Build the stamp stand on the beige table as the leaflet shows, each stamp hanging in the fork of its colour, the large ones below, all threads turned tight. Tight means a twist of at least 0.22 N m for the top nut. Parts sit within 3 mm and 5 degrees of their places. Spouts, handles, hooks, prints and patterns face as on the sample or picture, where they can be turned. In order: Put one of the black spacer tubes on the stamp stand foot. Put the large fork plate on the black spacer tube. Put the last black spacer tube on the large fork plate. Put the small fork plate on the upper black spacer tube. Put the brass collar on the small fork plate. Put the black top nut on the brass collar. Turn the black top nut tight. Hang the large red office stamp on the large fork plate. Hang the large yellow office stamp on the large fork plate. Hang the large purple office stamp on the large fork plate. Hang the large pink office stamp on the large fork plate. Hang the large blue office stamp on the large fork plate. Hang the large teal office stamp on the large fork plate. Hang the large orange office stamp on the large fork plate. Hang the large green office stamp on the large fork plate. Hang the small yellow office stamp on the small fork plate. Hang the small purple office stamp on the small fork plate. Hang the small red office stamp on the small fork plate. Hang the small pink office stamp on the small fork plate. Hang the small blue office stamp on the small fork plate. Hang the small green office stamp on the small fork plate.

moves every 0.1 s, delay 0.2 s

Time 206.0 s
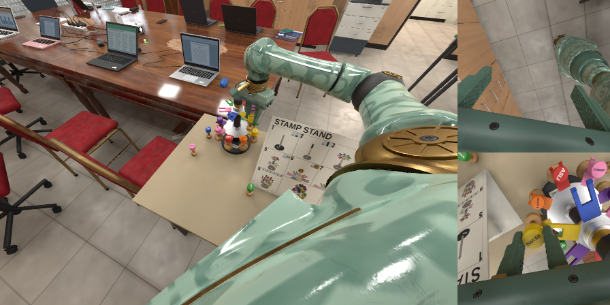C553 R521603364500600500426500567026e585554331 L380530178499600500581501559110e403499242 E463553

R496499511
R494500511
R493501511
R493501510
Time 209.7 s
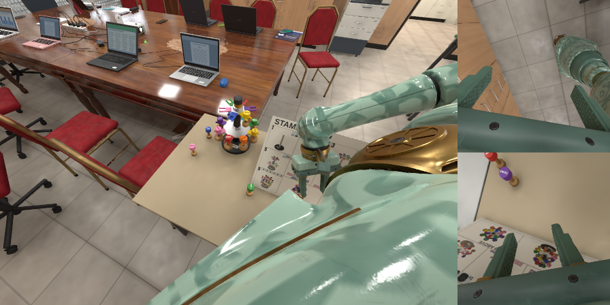C553 R566620295519586453402515488049e612529308 L380530178499600500581501559110e403499242 E463553

R528526456489489504500
R527525457489489504500
R523520464491491503500
R516514475494494502500
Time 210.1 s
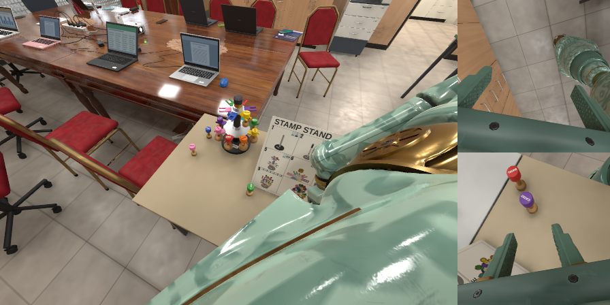C553 R578631275522578442405505470049e612531309 L380530178499600500581501559110e403499242 E463553

R509508486497497501500
R504503495
hold
R500499501500500500500
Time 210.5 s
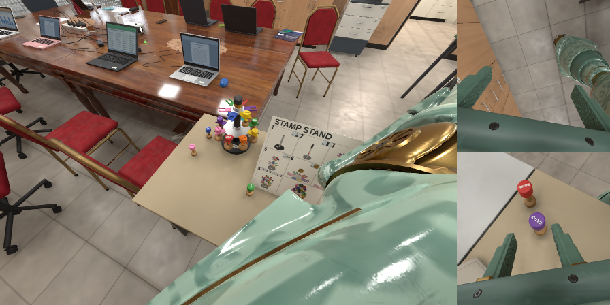C553 R584637266525574438407500463049e611536310 L380530178499600500581501559110e403499242 E463553

hold
R500500500
R500503497
R501508492
R502515486
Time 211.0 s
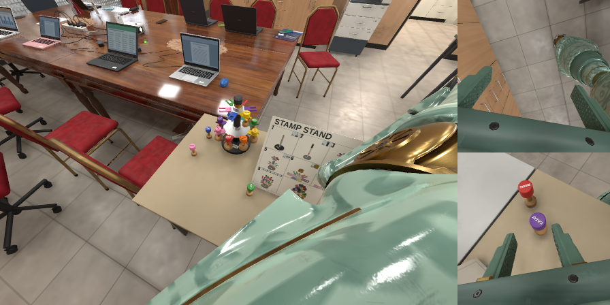C553 R584637266525574438407500463049e611536310 L380530178499600500581501559110e403499242 E463553

R504521480
R504520481500501500500
R503513487
R502507494
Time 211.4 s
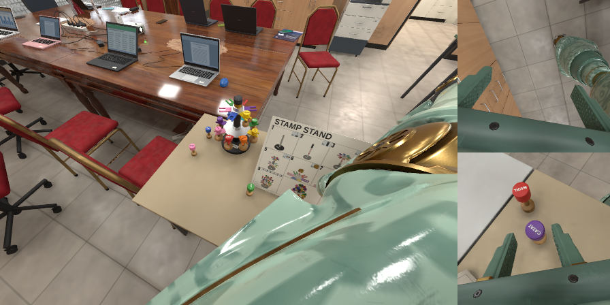C553 R585644259525574438407500463049e610542311 L380530178499600500581501559110e403499242 E463553

hold
hold
R500499500500500500467
hold
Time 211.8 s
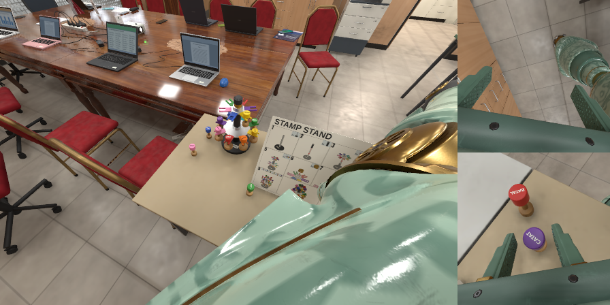C553 R586647257524574438407500464049e610546311 L380530178499600500581501559110e403499242 E463553

R500500500
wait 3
R500496500
R500489500
R499478502
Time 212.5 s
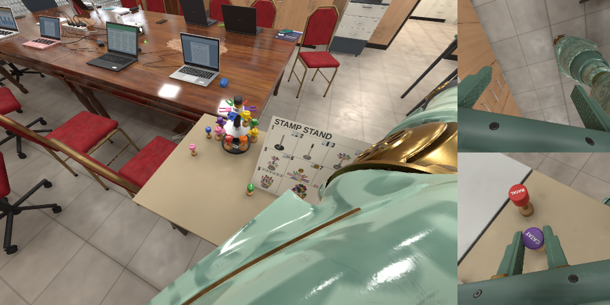C553 R586646257525574438407500464026e610546311 L380530178499600500581501559110e403499242 E463553

R497468506
R494462517
R490461528
R486463538e505470489
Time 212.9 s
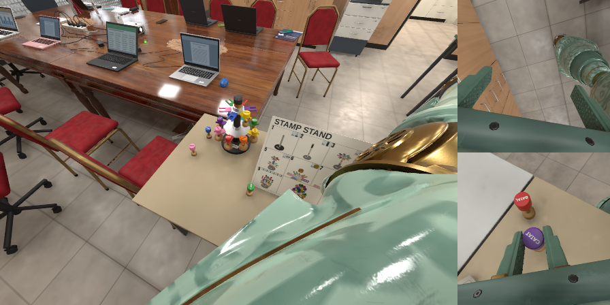C553 R585638258524575438407500464026e611538310 L380530178499600500581501559110e403499242 E463553

R484465544
R479467545500504500500
R473468542500509500500
R464470538500515500500
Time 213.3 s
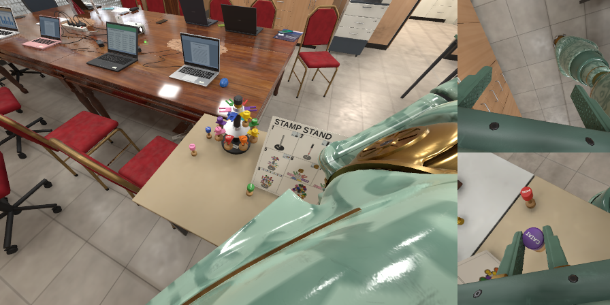C553 R580622274524575438407500464026e613525306 L380530178499600500581501559110e403499242 E463553

R456472534499520500500
R452473532499524501500
R451473532500525501500
R450473532500525500500
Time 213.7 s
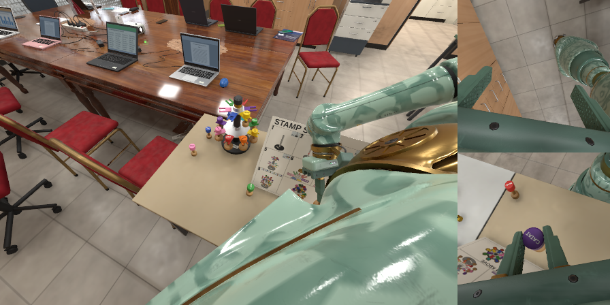C553 R566609290512574434402501483026e612523306 L380530178499600500581501559110e403499242 E463553

R450473532500526501500e496516508
R450473533500526501500
R450472534500526501500
R450472534500526501500
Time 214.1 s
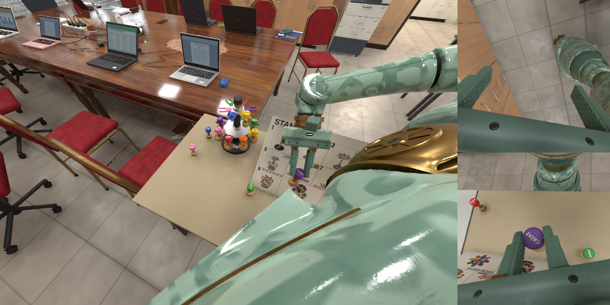C553 R545598303488575434402501518026e611527309 L380530178499600500581501559110e403499242 E463553

R450473534500526501500
R454475535500525501500
R461478538500523501500
R479488543500519501500
